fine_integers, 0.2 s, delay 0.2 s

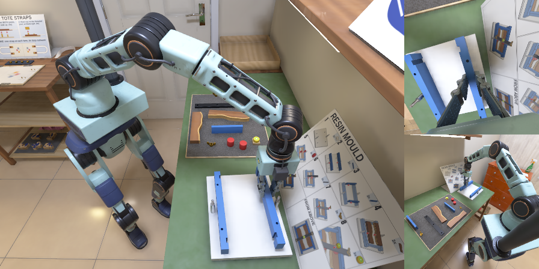R 655 168 88, 0 0 -100, 73 68 0, 20. Base. Camera 765 -234 709, -49 52 -70, 76 65 -4
65478,16776,8841,12560,28754,-1,2011,0,0,0

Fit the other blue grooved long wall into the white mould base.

65582,16823,8039,12549,28723,-3,1029,-2,2,0
